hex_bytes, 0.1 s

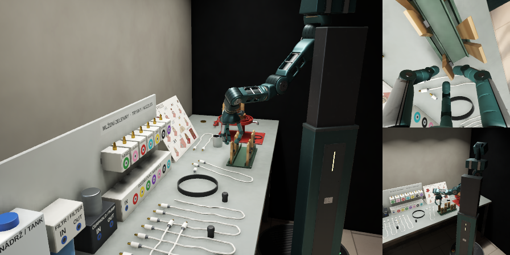R 191 511 1476, 6 100 -2, 21 -3 -98, 34, tips 0 -26 152, 21 12 152, -22 13 153. Base. Camera 637, 0 29 96, 100 1 0

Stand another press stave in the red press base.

7FC802839800800800C49800800800800800800800800800800800800
